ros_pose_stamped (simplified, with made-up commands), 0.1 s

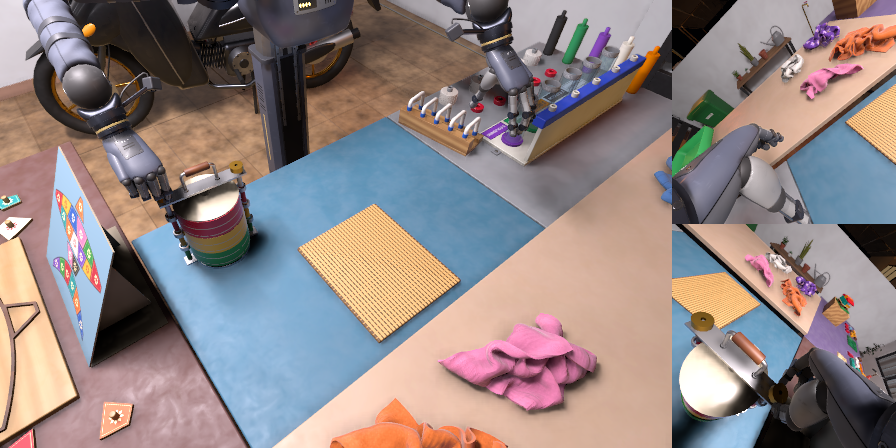R 388 -535 227, -1 0 -100, 99 15 -1, 13, tips 13 27 125, 17 64 125, 7 45 69, -10 42 62, -22 41 55. L 630 126 293, 0 0 -100, -100 0 0, 96, tips 15 12 123, 21 -106 124, 4 -106 125, -13 -107 122, -28 -104 102. Base. Camera 1056 -576 818, -53 37 -76, 56 83 1
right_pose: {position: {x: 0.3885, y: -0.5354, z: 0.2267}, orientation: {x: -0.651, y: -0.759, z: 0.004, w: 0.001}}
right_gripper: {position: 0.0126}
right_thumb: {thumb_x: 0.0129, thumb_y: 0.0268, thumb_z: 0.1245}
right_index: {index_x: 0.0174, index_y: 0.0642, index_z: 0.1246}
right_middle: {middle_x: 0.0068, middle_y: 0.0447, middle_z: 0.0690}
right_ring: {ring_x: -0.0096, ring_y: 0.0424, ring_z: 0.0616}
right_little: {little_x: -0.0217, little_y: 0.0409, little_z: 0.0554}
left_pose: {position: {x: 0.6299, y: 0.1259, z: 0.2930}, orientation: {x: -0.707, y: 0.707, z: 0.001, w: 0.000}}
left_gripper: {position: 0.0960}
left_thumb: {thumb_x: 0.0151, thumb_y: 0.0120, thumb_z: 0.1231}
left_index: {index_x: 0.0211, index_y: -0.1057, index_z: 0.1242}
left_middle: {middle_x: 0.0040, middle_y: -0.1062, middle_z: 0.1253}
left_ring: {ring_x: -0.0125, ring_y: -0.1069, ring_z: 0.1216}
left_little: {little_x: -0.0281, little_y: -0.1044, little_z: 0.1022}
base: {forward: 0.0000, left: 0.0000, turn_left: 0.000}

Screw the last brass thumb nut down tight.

right_pose: {position: {x: 0.3882, y: -0.5342, z: 0.2274}, orientation: {x: -0.651, y: -0.759, z: 0.004, w: 0.002}}
right_gripper: {position: 0.0120}
right_thumb: {thumb_x: 0.0153, thumb_y: 0.0254, thumb_z: 0.1240}
right_index: {index_x: 0.0150, index_y: 0.0667, index_z: 0.1246}
right_middle: {middle_x: 0.0068, middle_y: 0.0446, middle_z: 0.0682}
right_ring: {ring_x: -0.0097, ring_y: 0.0424, ring_z: 0.0618}
right_little: {little_x: -0.0213, little_y: 0.0409, little_z: 0.0550}
left_pose: {position: {x: 0.6295, y: 0.1264, z: 0.2932}, orientation: {x: -0.707, y: 0.707, z: 0.000, w: 0.000}}
